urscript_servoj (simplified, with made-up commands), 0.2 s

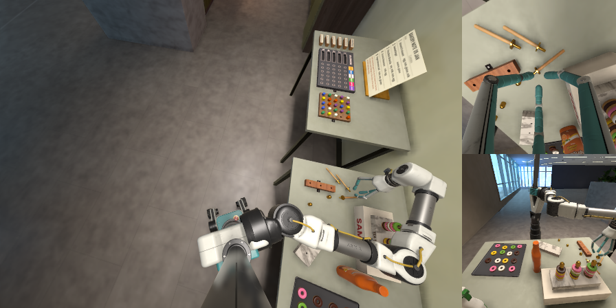R joints 97 132 -91 78 -92 96 -60, 30 -760 123, -9 8 -99, -99 -11 8, 24, tips 0 -18 200, 16 9 200, -16 9 199. Torso joints 264. Base. Camera 124 -29 1039, 35 -10 -93, -29 -96 -1
servoj([1.6987, 2.3034, -1.5892, 1.3636, -1.6113, 1.6749, -1.0524])
rq_move(220)
set_thumb([0.000, -0.018, 0.200])
set_index([0.016, 0.009, 0.200])
set_middle([-0.016, 0.009, 0.199])
set_torso([0.264])
set_base([0.000, 0.000, 0.0000])

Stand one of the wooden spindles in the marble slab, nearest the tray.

servoj([1.7260, 2.2534, -1.6266, 1.3948, -1.6181, 1.6276, -1.4250])
set_thumb([0.000, -0.019, 0.200])
set_index([0.016, 0.010, 0.200])
set_base([0.000, 0.000, -0.0002])
